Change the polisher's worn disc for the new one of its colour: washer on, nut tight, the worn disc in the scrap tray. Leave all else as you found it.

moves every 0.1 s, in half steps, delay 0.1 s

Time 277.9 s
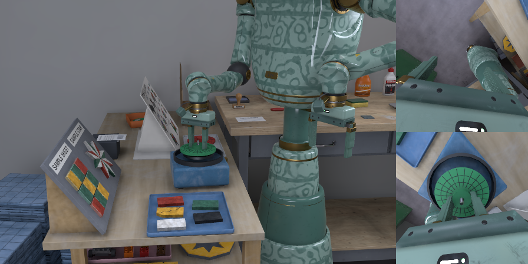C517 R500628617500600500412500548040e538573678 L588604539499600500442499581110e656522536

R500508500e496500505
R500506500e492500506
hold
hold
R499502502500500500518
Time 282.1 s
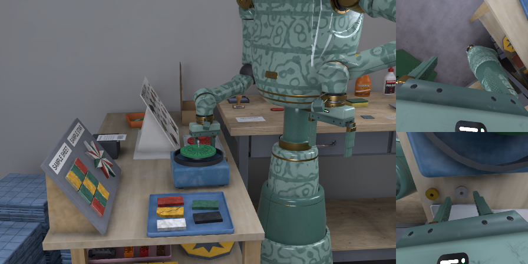C517 R506652655500600500405500469051e554578706 L588604539499600500442499581110e656522536

R499528502e508500481
R502516501e507500485
Re504500495
hold
R500500500500500500460
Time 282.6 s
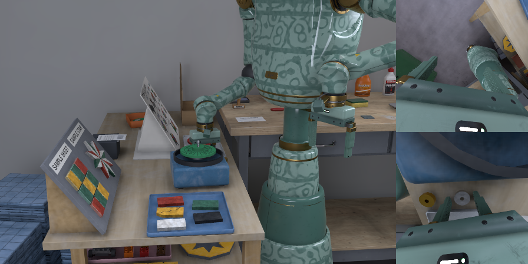C517 R506656655500600499405500470051e555578703 L588604539499600500442499581110e656522536

R500500500500500500460
R500498500500500500460
R498500499500500500490
R500500500500500500490
R502500501500500500490
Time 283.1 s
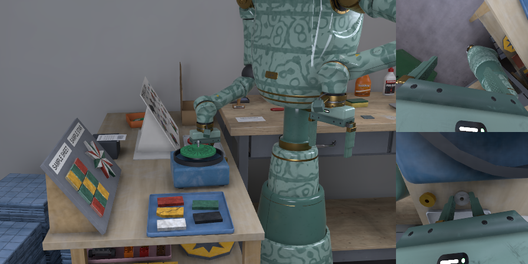C517 R506656655500600500405500470033e555578703 L588604539499600500442499581110e656522536

hold
hold
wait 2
R500482500
R499462502500498500500
R499442502500492500500
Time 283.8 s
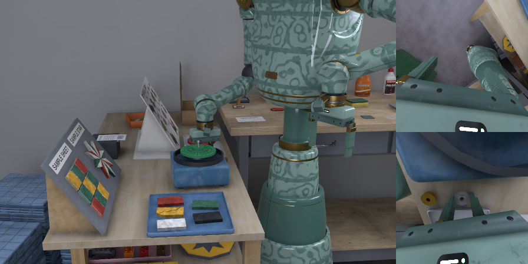C517 R506652656500600500405500469033e555578704 L588604539499600500442499581110e656522536

R500424500500488500500
R500410500500486500500
R500402500501486498500
R499400494501484498500
R497402485498484499500
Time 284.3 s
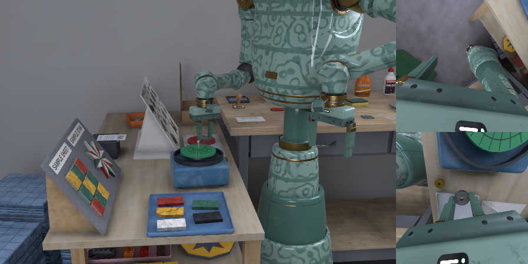C517 R506628655500600500410499457033e548577714 L588604540499600500442499581110e656522536

R492416460498482499500
R488434433501480498500
R483462414501480498500
R481484404500482500500
R482496399498484499500
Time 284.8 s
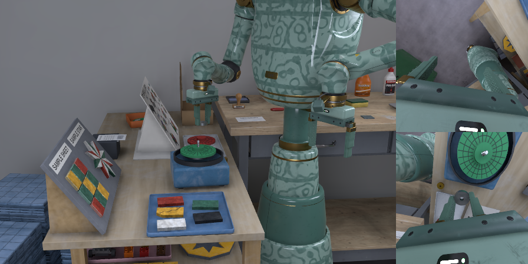C517 R503613636500600500419500441033e529574702 L588604539499600500442500581110e656522536

R484500406498486499500
R487506425499488502500
R491514445499490502500
R494522466
R497524482
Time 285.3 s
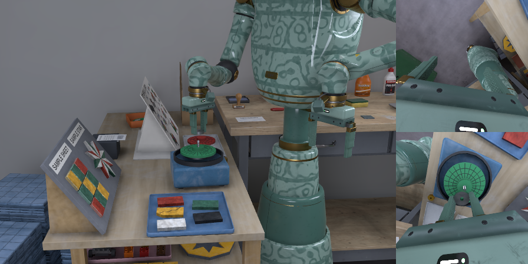C517 R500616619501600500425501434033e527572685 L588604539499600500442500581110e656522536

R498516493
hold
hold
hold
R500502500
R500506500
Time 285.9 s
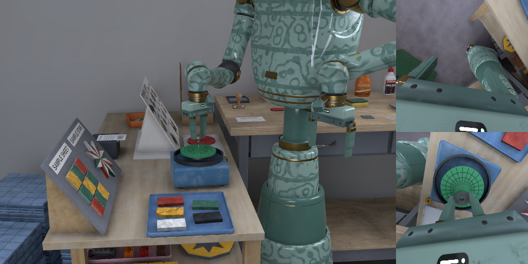C517 R500619617501600500425500434033e529572682 L588604539499600500442499581110e656522536

R500508500
R500510500
R500510500
R500508500
R502508501
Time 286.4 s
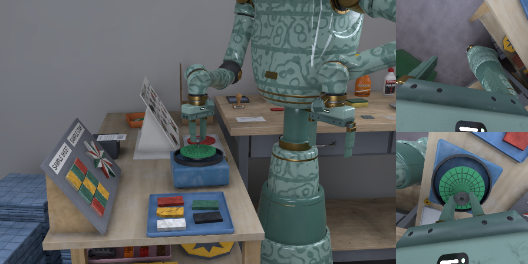C517 R500622617501600500425500434033e530572682 L588604539499600500442499581110e656522536

R502510501
R500510500
R500508500
R500508500
R499510502
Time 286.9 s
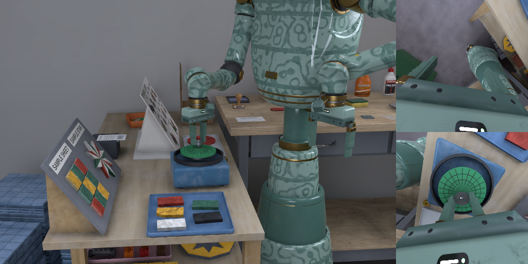C517 R500624617501600500425500434033e532573681 L588604539499600500442499581110e656522536

R500510500e516502493
R500510500e520502491
R502508501e515502494
hold
hold
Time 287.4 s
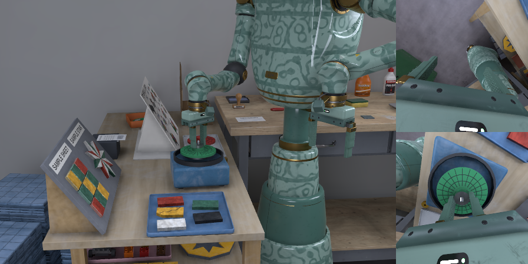C517 R500627617501600500425500434033e535573680 L589604539499600500442499581110e656522536

R500500500500500500518
hold
hold
hold
R500496500
R500478500
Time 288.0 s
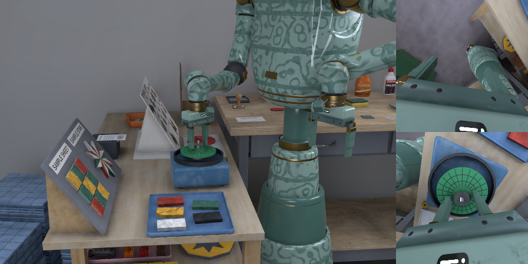C517 R500627617501600500425500434051e535573680 L588604539499600500442499581110e656522536

R503460505
R519456531500508500500
R538462560500514500503
R550476578500516500500
R555490584500516500500
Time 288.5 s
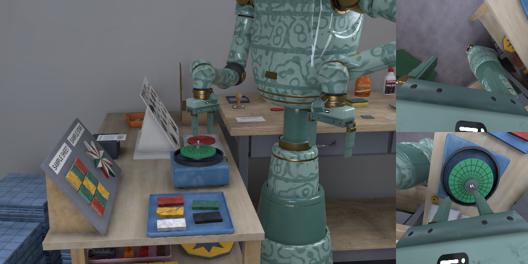C517 R507617628500600499420499440054e536576693 L588604539499600500442499581110e656522536

R556496586501516498500
R558498587501516498500
R555510587501518498500
R552526582503520500500
R540554562503520500500
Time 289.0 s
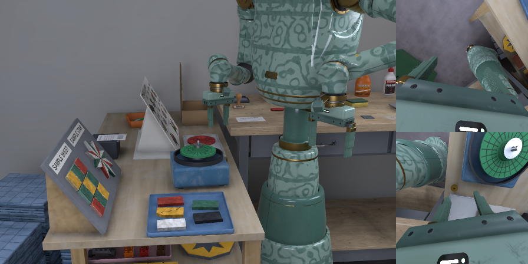C517 R521618651500600499411500454054e553577715 L588604540499600500442499581110e656522536

R527580540500518500503
R513592521500516500500
R504590508502516501500
R500570500502512501500
R500546500500506500500
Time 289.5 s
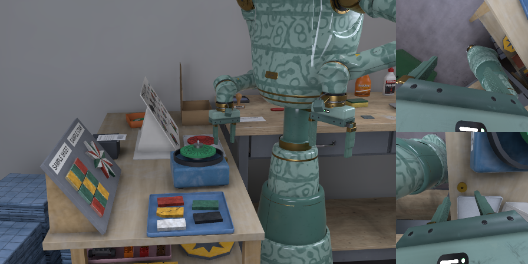C517 R525641657500600500405500468057e569575713 L588604539499600500442499581110e656522536

R500522500
hold
hold
hold
R499518502500500500493
R499536502500500500490
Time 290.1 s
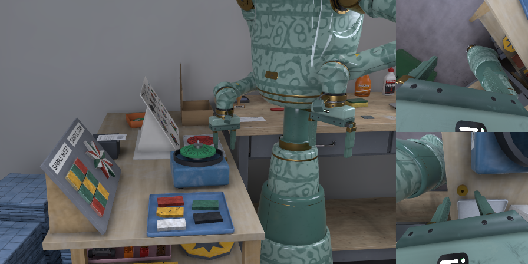C517 R525644657500600499405500469052e569575712 L588604539499600500442499581110e656522536

R499540502
R499538502
R499534502
R500528500
R500516500
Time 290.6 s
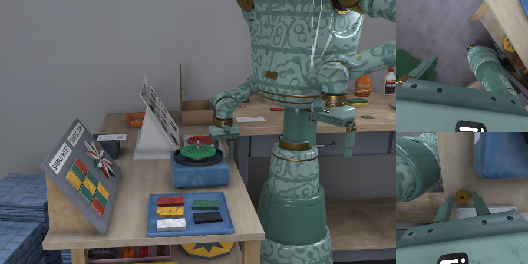C517 R525655657500600500405500469047e569576708 L588604540499600500442499581110e656522536

hold
hold
R502498501500500500460
R502500501500500500460
R500500500500500500470
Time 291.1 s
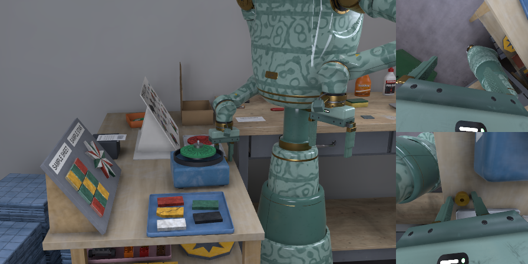C517 R525656657500600500405500469030e569576708 L588604540499600500442499581110e656522536

R500500500
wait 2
R500484500
R500464500500496500500
R500442500500486500500
R500422500500478500500
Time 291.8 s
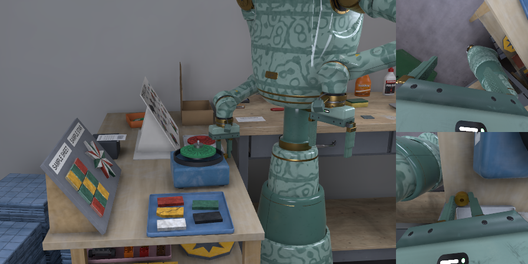C517 R525648657500600499406500465030e569576712 L588604539499600500442499581110e656522536

R500406500500472500500
R500400500501468498500
R495402496501468498500
R492404488500466500500
R483420473501466498500
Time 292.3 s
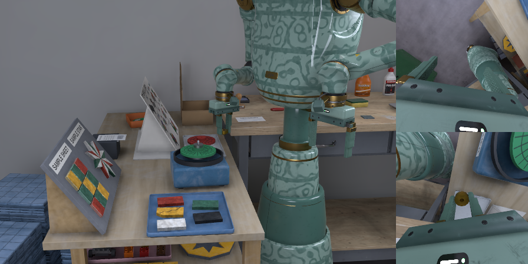C517 R524622656500600499421499439030e555575721 L588604540499600500442499581110e656522536

R473438457501466498500
R460460438501466498500
R450478425500466500500
R447490417498466499500
R445496413498466499500
